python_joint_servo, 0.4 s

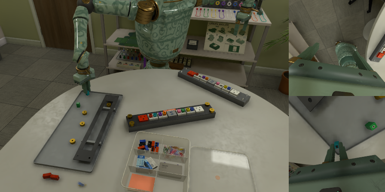R joints 81 130 -115 98 -95 56 -66, 69 -655 36, -1 0 -100, 22 -97 0, 14. L joints 106 65 -83 120 139 -122 97, 434 293 234, 0 0 -100, 0 -100 0, 110. Torso joints 254. Base. Camera 1010 -1127 763, -57 56 -61, 69 72 1
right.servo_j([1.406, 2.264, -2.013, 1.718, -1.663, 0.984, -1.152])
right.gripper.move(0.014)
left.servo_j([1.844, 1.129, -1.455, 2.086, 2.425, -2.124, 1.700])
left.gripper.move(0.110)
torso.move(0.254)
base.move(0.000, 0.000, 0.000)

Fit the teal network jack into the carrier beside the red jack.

right.servo_j([1.382, 2.282, -1.976, 1.733, -1.653, 1.005, -1.166])
right.gripper.move(0.007)
left.servo_j([1.844, 1.130, -1.454, 2.086, 2.424, -2.124, 1.699])
